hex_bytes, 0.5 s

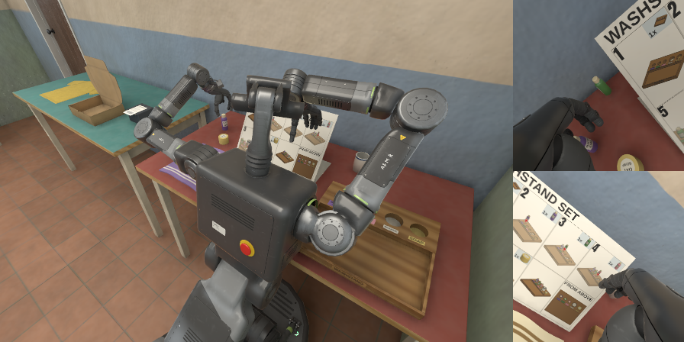R 146 443 747, 0 100 0, 62 0 79, 96, tips 15 -12 123, 21 106 124, 4 106 125, -13 107 122, -28 104 102. L -166 518 1080, 0 100 -1, -62 -1 -79, 64, tips 15 -8 124, 24 -86 126, 6 -86 125, -10 -40 66, -21 -39 60. Base. Camera 707, -1 64 77, 100 2 0

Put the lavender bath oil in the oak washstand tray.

80080080080080080000080080080080080080080080080080080080080080080040B48BA1F8008008007BD8007B38018008208007FF83E8018018017F08078037F2800800800
